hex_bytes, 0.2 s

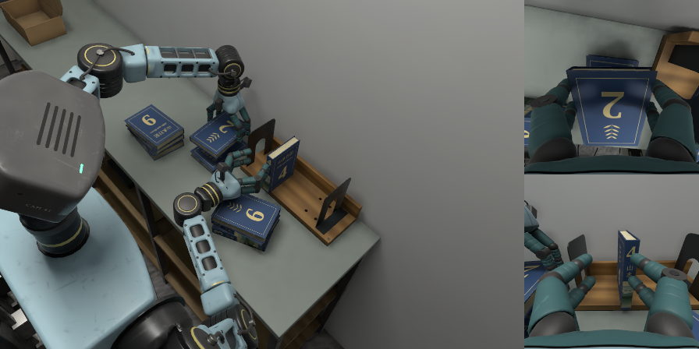R 38 819 683, 73 0 69, 69 0 -73, 50, tips 18 -33 131, 19 33 131, -19 33 131, -19 -32 131. L -40 850 857, 0 100 0, 78 0 -63, 99, tips 19 57 132, 19 -58 132, -19 -58 132, -19 58 133. Base. Camera 1748, 5 78 62, 100 -7 0

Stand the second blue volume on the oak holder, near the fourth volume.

8008018938008008008DD80080080080080080080080080080080080076C8DC4C58027F75653E2800800800800800800800800800800800800800800800
